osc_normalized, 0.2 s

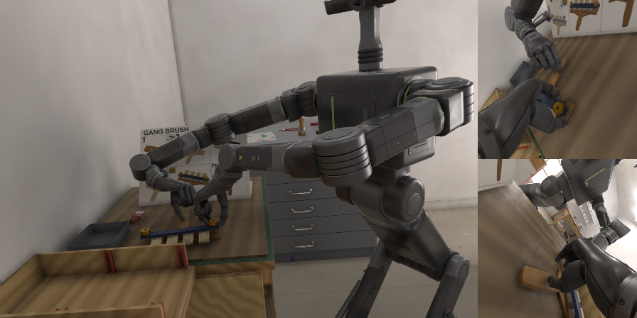R 464 -311 45, 1 47 -88, -72 61 32, 20, tips 14 23 124, 15 71 125, 6 43 74, -10 40 66, -22 39 60. L 436 -186 58, 0 0 -100, -47 88 0, 33, tips 15 -23 124, 23 -71 125, 7 -72 125, -10 -40 63, -22 -40 57. Base. Camera 822 660 473, -48 -84 -25, -85 52 -10

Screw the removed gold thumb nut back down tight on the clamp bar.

[0.000, 0.000, 0.000, 0.000, 0.000, 0.000, 0.27, 0.000, 0.000, 0.000, 0.000, 0.000, 0.000, 0.000, 0.000, 0.000, 0.000, 0.000, 0.000, 0.000, 0.000, 0.000, 0.001, 0.003, 0.001, -0.012, 0.001, 0.230, 0.30, 0.000, 0.000, 0.000, 0.000, 0.000, 0.000, 0.000, 0.000, 0.000, 0.001, -0.001, 0.006, -0.002, 0.001, 0.008, 0.000, 0.000, 0.000]
